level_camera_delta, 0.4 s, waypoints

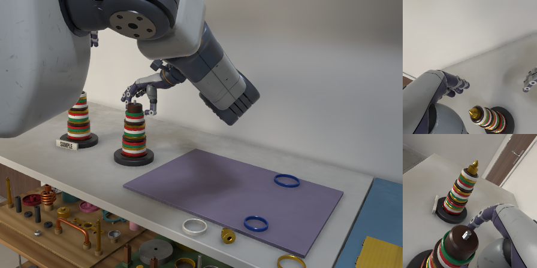R -169 315 1112, -28 96 -3, -76 -20 62, 80, tips 15 13 109, 21 86 125, 4 131 118, -15 128 112, -33 114 95. L -327 130 1125, 0 100 0, -14 0 -99, 96, tips 15 12 123, 21 -106 124, 4 -106 125, -13 -107 122, -28 -104 102. Base. Camera 468, 2 32 95, 100 -7 0

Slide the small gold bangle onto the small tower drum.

R554461489499495501501t500500500i500500500m500500500l499502499 L500501501 B500500500
